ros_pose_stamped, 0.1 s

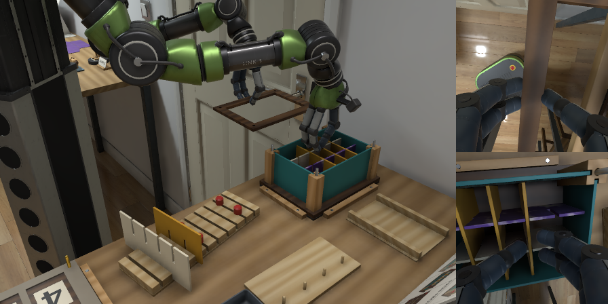R 606 54 120, -10 -13 -99, -57 -80 16, 11, tips 0 -15 145, 12 13 146, -12 14 146. L 396 230 142, 0 0 -100, 81 -58 0, 17, tips 0 18 145, 12 -16 146, -12 -16 146. Base. Camera 658 -795 566, -26 83 -49, 96 29 -2
right_pose: {position: {x: 0.6060, y: 0.0536, z: 0.1202}, orientation: {x: 0.950, y: -0.303, z: -0.027, w: 0.077}}
right_gripper: {position: 0.0111}
right_thumb: {thumb_x: 0.0000, thumb_y: -0.0146, thumb_z: 0.1451}
right_index: {index_x: 0.0115, index_y: 0.0133, index_z: 0.1464}
right_middle: {middle_x: -0.0115, middle_y: 0.0139, middle_z: 0.1464}
left_pose: {position: {x: 0.3962, y: 0.2297, z: 0.1425}, orientation: {x: -0.890, y: -0.456, z: 0.000, w: 0.001}}
left_gripper: {position: 0.0169}
left_thumb: {thumb_x: 0.0000, thumb_y: 0.0176, thumb_z: 0.1448}
left_index: {index_x: 0.0115, index_y: -0.0164, index_z: 0.1465}
left_middle: {middle_x: -0.0115, middle_y: -0.0164, middle_z: 0.1459}
base: {forward: 0.0000, left: 0.0000, turn_left: 0.000}

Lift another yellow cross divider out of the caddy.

right_pose: {position: {x: 0.6073, y: 0.0531, z: 0.1184}, orientation: {x: 0.949, y: -0.306, z: -0.022, w: 0.074}}
right_gripper: {position: 0.0109}
right_thumb: {thumb_x: 0.0000, thumb_y: -0.0144, thumb_z: 0.1452}
right_index: {index_x: 0.0115, index_y: 0.0129, index_z: 0.1467}
right_middle: {middle_x: -0.0115, middle_y: 0.0137, middle_z: 0.1463}
left_pose: {position: {x: 0.3956, y: 0.2290, z: 0.1431}, orientation: {x: -0.890, y: -0.456, z: -0.001, w: 0.000}}
left_gripper: {position: 0.0020}
left_thumb: {thumb_x: 0.0000, thumb_y: -0.0036, thumb_z: 0.1357}
left_index: {index_x: 0.0115, index_y: 0.0022, index_z: 0.1388}
left_middle: {middle_x: -0.0115, middle_y: 0.0012, middle_z: 0.1382}
base: {forward: 0.0002, left: 0.0000, turn_left: 0.000}
